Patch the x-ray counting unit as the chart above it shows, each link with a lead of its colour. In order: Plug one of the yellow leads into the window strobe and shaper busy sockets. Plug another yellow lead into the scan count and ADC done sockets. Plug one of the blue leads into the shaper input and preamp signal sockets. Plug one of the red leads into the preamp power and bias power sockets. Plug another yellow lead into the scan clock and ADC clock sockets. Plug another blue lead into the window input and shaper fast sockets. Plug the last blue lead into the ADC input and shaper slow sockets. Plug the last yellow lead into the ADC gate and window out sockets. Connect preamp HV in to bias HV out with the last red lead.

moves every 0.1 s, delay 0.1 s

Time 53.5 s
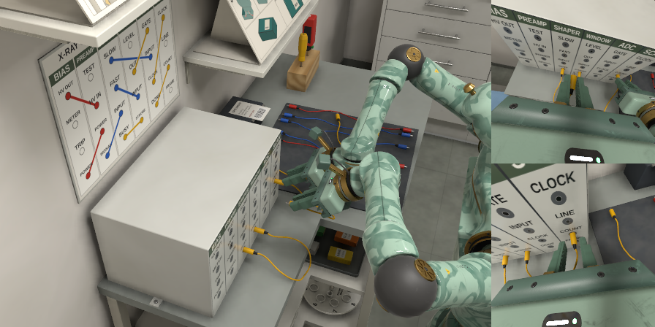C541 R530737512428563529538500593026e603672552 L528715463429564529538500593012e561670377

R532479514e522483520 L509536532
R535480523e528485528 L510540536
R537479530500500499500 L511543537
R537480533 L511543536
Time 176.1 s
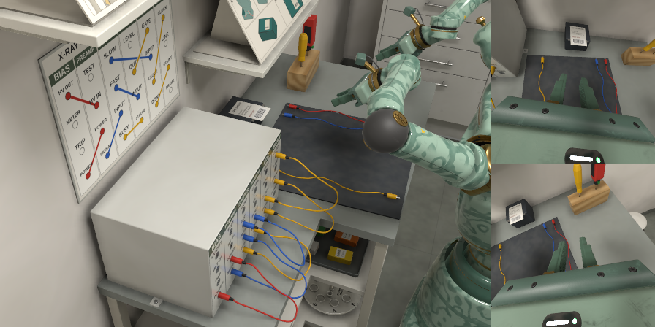C541 R604710623436564542555500584026e691661648 L563710561436564542555500584026e572669471

hold
hold
hold
hold
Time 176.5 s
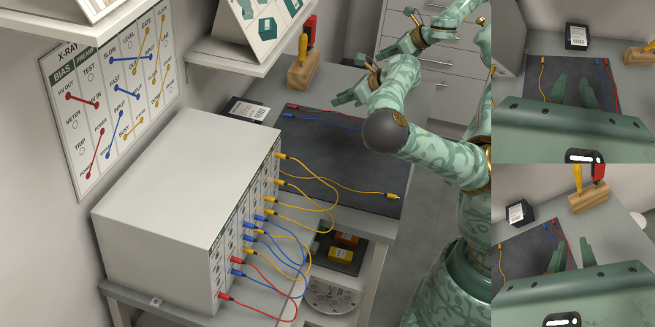C541 R604710623436564542555500584026e691661648 L563710561436564542555500584026e572669471

hold
hold
hold
R502501499499503499500 L498502501500498500500
R503503498498508498500 L494506503500496500500
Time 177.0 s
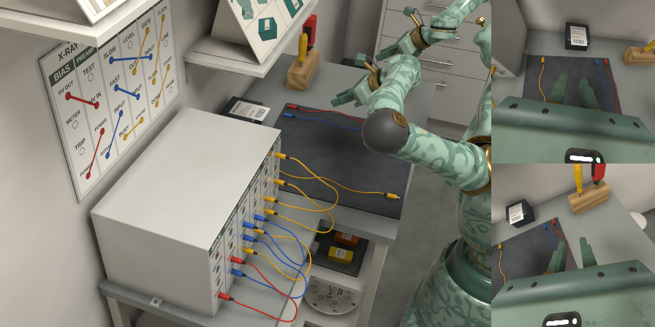C541 R604710623437565542556500583026e691660648 L562710561435564541554500584026e572669471

R505506498497515496500 L489511506500492500500
R508509498495522494500 L484515508500489501500
R512511498493527493500 L481517509500487501500
R514513499492531494500 L482517509501487500500
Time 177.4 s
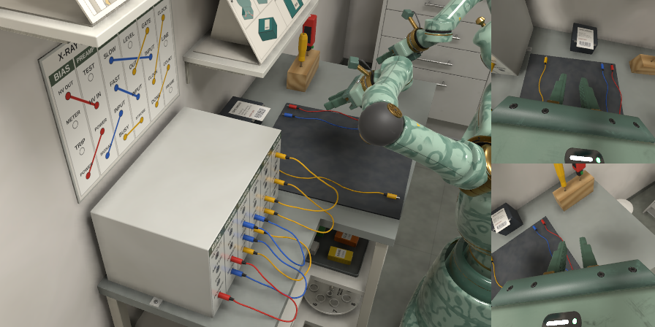C541 R607713622456572553577500564026e682656641 L556716564430564531541500591026e571669480

R516514500491532494500 L487513507501490500500
R516514500490532495500 L492508504500494500500
R516514500489532496500 L497503502500497501500
R516514499489533498500
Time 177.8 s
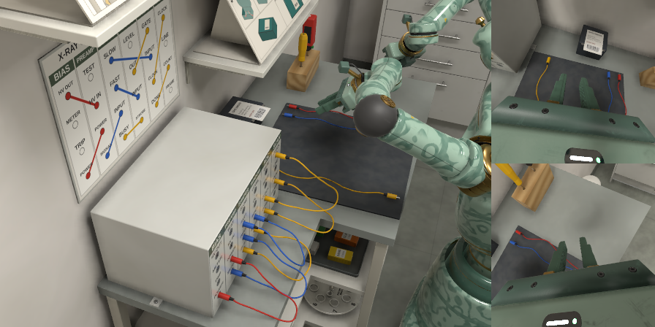C541 R613719623488582555598500521026e674656637 L552720566427564524531500595026e570669486

R515513497491533499500
R514513495493533500500
R513514493495534500500
R512514491498534501500 L500499500
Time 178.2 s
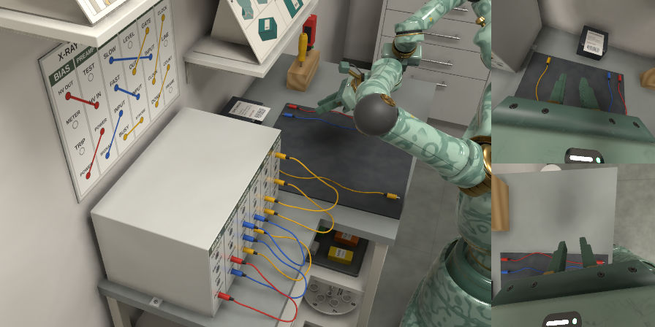C541 R618724621510588547598500480026e670659637 L552720566427564524531500595026e570669487

R510514488499534500500
R508513486500533500500
R507513484502533498500
R505513483504533496500
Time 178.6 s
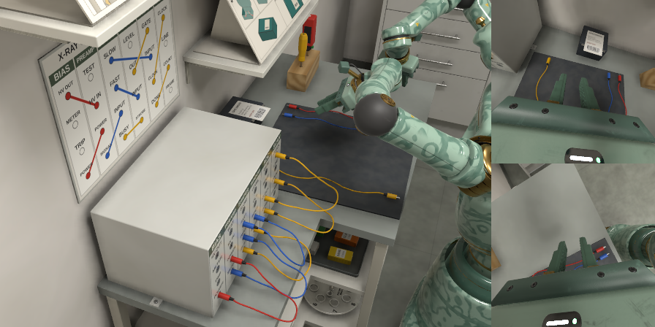C541 R622730616530588536577500436026e663664637 L552720566427564524531500595026e570669487

R503512481505532493500
R502511479506530489500
R501511479507528485500e471519483
R501512478506528483500
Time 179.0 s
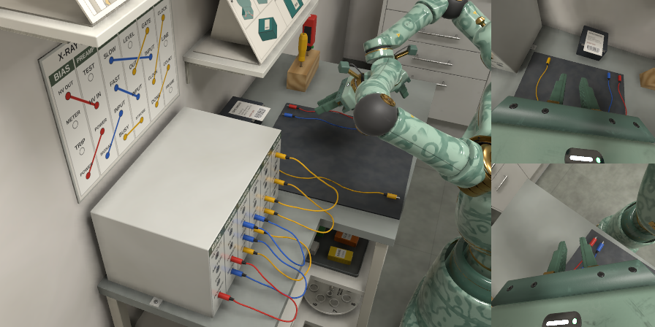C541 R623735608555580524540499408026e653670633 L552720566427564524531500595026e570669487

R500517477504529485500
R501521477502529488500
R502525479500528492500
R502526483499526496500
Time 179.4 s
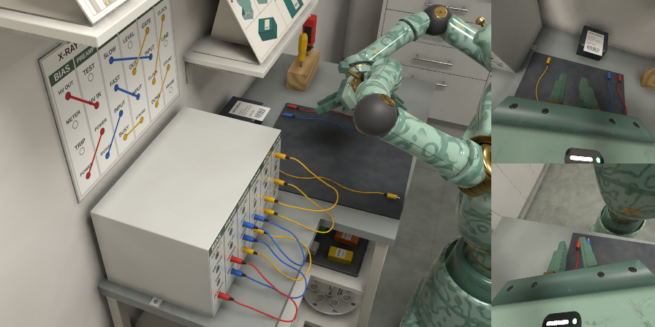C541 R624744598576565496495500400026e643686631 L552720566427564524531500595026e570669487

R502521488499519499500
R502514492500512500500
R502506496500506501500
R501502498
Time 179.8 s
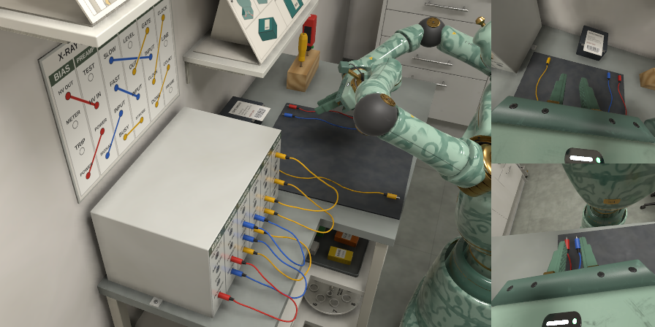C541 R624751594574564481475500403026e645697637 L552720566427564524531500595026e570669486

hold
R500500500500500500500
hold
hold
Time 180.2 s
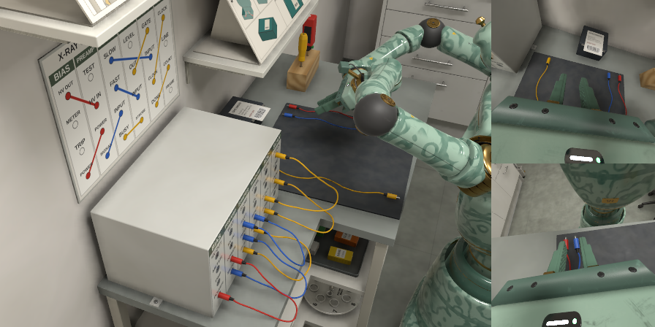C541 R624751594574564480474500403026e645697638 L552720566427564524531500595026e570669486

hold
R505503498500501500494
R509507496
R511513495500501500500
R511518494500502500500
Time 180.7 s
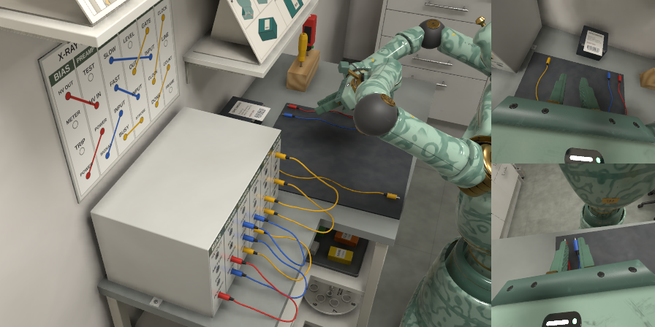C541 R627754593574564480473500404020e646700640 L552720566427564524531500595026e570669487

R507520496
R503519498
R501513500
R501508500
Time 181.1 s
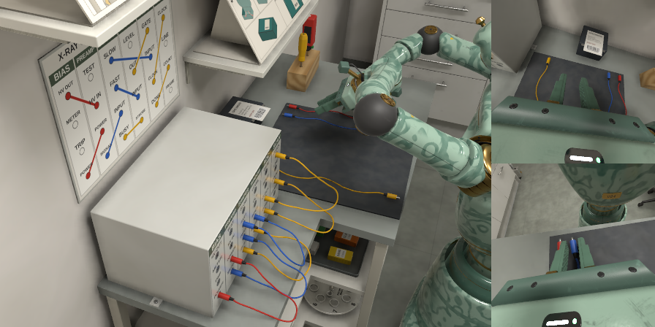C541 R629762592574564478472500404020e646705641 L552720566427564524531500595026e570669487

hold
hold
R500500500
R500500500500500501480
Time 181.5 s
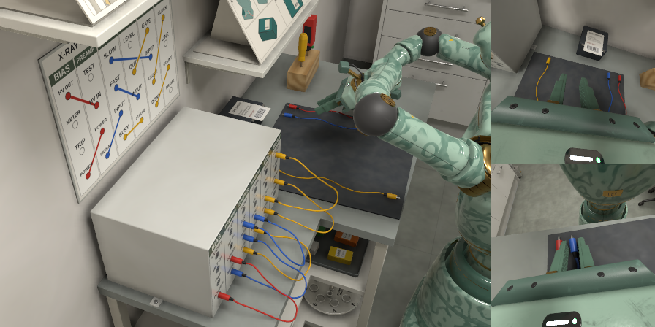C541 R629763592574564478472500404020e646706641 L552720566427564524531500595026e570669486

hold
hold
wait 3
R501496500
R501493500500499501500
